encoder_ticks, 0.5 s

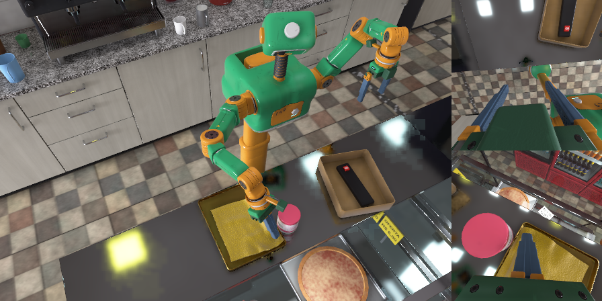R joints 109 51 -96 66 -79 75 -8, 514 -271 1182, 44 18 -88, 38 -93 0, 0. L joints -5 146 35 79 -33 114 -157, 273 233 1346, 0 0 -100, 0 -100 0, 80. Torso joints 931. Camera 854 -570 2183, -56 24 -80, 43 90 -3
3287,2634,957,2797,1147,2900,1960,0,1996,3714,2445,2944,1673,3345,264,80,931

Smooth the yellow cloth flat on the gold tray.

3398,2826,973,2977,1111,3014,2046,0,1997,3714,2445,2946,1674,3345,265,80,931
